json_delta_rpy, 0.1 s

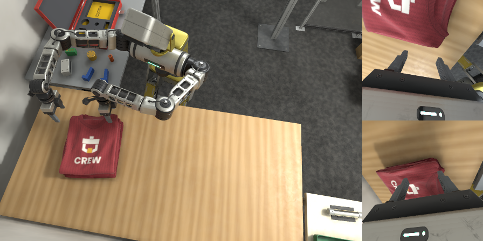R 530 -332 988, 16 8 -98, -89 -41 -18, 74. L 419 -93 992, 15 6 -99, -90 -41 -16, 74. Base. Camera 694 425 2104, -33 -15 -93, -44 90 1

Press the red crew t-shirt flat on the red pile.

{"right": {"position": {"x": -2.0, "y": -8.8, "z": 4.5}, "rotation": {"roll": -0.3, "pitch": 0.4, "yaw": 0.0}, "grip": 0.83}, "left": {"position": {"x": -7.2, "y": 2.8, "z": 5.3}, "rotation": {"roll": -0.2, "pitch": 0.7, "yaw": 0.0}, "grip": 0.82}}
